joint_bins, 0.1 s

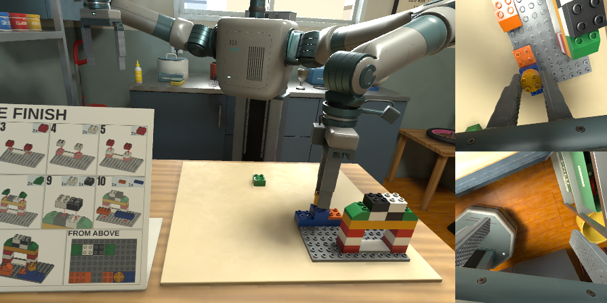R joints 126 63 -106 117 -68 98 -127, 484 -359 271, 0 0 -100, 0 -100 0, 128. L joints 112 51 -126 91 -76 72 141, 634 406 81, 0 0 -100, 96 30 0, 30. Torso joints 634. Base. Camera 1198 438 399, -83 -39 -39, -44 90 5

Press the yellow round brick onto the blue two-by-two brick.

128 128 128 128 128 128 128 255 128 128 128 128 128 128 128 35 128 128 128 128
